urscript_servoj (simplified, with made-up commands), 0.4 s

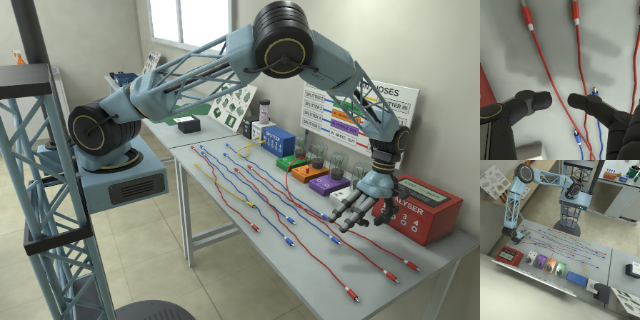R joints 47 60 33 81 134 -59 16, 718 -388 71, -15 -11 -98, -96 25 12, 22, tips 0 -24 158, 30 125 157, 0 21 161, -30 125 157. Torso joints 607. Base. Camera -23 -839 659, 46 78 -43, 86 -51 0
servoj([0.8235, 1.0520, 0.5778, 1.4130, 2.3439, -1.0222, 0.2806])
rq_move(219)
set_thumb([0.000, -0.024, 0.158])
set_index([0.030, 0.125, 0.157])
set_middle([0.000, 0.021, 0.161])
set_ring([-0.030, 0.125, 0.157])
set_torso([0.607])
set_base([0.000, 0.000, 0.0000])

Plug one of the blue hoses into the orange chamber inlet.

servoj([0.7754, 0.9519, 0.6129, 1.6685, 2.2667, -0.8828, 0.3081])
rq_move(218)
set_index([0.030, 0.126, 0.157])
set_middle([0.000, 0.021, 0.160])
set_ring([-0.030, 0.124, 0.158])
set_base([0.000, 0.000, -0.0005])
